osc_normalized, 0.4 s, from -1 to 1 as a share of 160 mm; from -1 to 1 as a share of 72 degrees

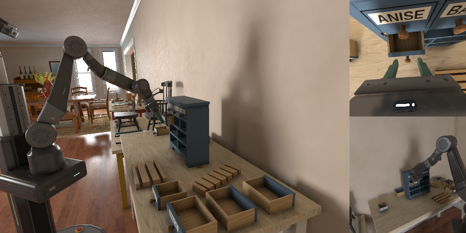R 463 441 996, 33 29 -90, 65 -76 0, 52. Base. Camera 975 -555 1252, -38 90 -21, 93 38 -4

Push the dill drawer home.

[0.104, 0.091, 0.010, 0.000, 0.000, 0.000, 0.05, 0.000, 0.000, 0.000]
